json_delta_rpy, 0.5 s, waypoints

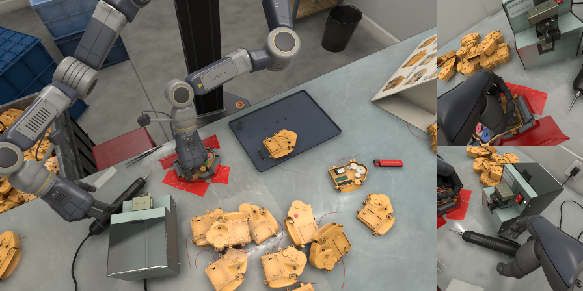R 562 -435 82, -23 20 -95, 85 51 -10, 60, tips 15 10 124, 23 84 125, 6 85 125, -10 40 66, -21 39 60. L 522 -206 26, 1 -20 -98, -99 -15 2, 0, tips 18 -38 106, 20 -53 107, 7 -45 63, -10 -43 56, -22 -42 51. Base. Camera 883 -178 738, -50 11 -86, 28 96 -4

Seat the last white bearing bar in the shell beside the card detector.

{"right": {"position": {"x": 0.4, "y": 0.0, "z": -0.2}, "rotation": {"roll": 0.0, "pitch": 0.1, "yaw": 0.3}, "thumb": {"thumb_x": 0.2, "thumb_y": 0.2, "thumb_z": 0.0}, "index": {"index_x": 0.5, "index_y": 0.8, "index_z": -0.3}, "middle": {"middle_x": 0.0, "middle_y": 0.2, "middle_z": 0.0}, "ring": {"ring_x": 0.0, "ring_y": 0.0, "ring_z": 0.1}, "little": {"little_x": 0.5, "little_y": 0.3, "little_z": -0.2}}, "left": {"position": {"x": -2.5, "y": -2.3, "z": -5.9}, "rotation": {"roll": -7.1, "pitch": -1.7, "yaw": -1.7}, "thumb": {"thumb_x": 0.7, "thumb_y": -4.8, "thumb_z": -3.1}, "index": {"index_x": -0.3, "index_y": 3.4, "index_z": -1.4}, "middle": {"middle_x": 0.0, "middle_y": -0.1, "middle_z": 0.0}, "ring": {"ring_x": -0.3, "ring_y": 0.6, "ring_z": 0.1}, "little": {"little_x": 0.4, "little_y": 0.0, "little_z": -0.1}}, "base": {"forward": 0.1, "left": 0.0, "turn_left": 0.0}}
